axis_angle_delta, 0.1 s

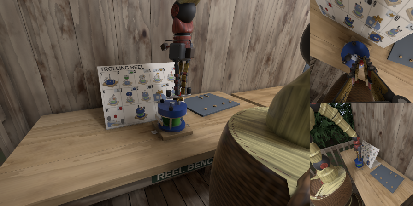R 426 4 184, 1 0 -100, 28 -96 0, 14. Camera 9 408 361, 77 -52 -38, -56 -83 -1

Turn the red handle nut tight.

position: -0.1 0.0 0.2; rotation: 0.08 0.58 0.81 0.3; gripper: 2.9
